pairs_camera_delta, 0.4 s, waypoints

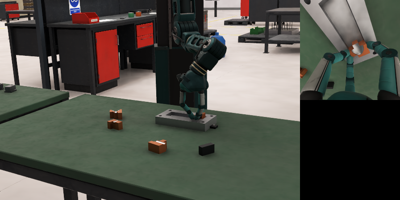R 159 53 1486, 4 96 26, 100 -4 -2, 32, tips 0 -9 153, 47 27 154, -8 4 153. Base. Camera 497, -4 -96 -26

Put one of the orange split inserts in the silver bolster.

position x=+6 y=+1 z=-4 rotation rx=+0.1 ry=+0.1 rz=-0.2 grip=-15 thumb thumb_x=+0 thumb_y=+5 thumb_z=-2 index index_x=-19 index_y=-11 index_z=-2 middle middle_x=+8 middle_y=-5 middle_z=-4 | base forward=+0 left=+0 turn_left=+0.0
